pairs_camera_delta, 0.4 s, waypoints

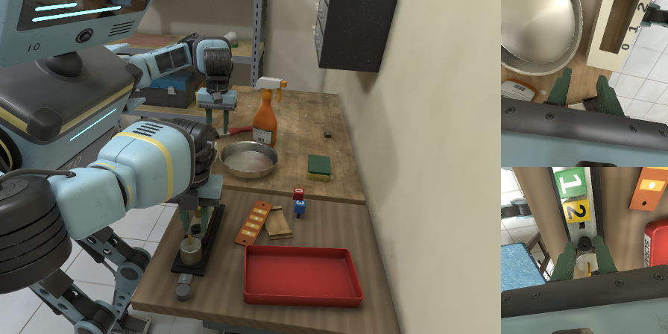R -118 124 703, -5 84 54, 100 8 -3, 29. L -102 -120 1023, -4 84 54, -99 -11 9, 38. Base. Camera 563, 4 -84 -55

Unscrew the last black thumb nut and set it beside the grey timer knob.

R: position x=+1 y=+0 z=+0 rotation rx=+0.1 ry=+1.7 rz=+1.3 grip=-13 | L: position x=+0 y=+0 z=+0 rotation rx=+0.2 ry=+0.1 rz=-0.1 | base forward=+0 left=+0 turn_left=+0.0
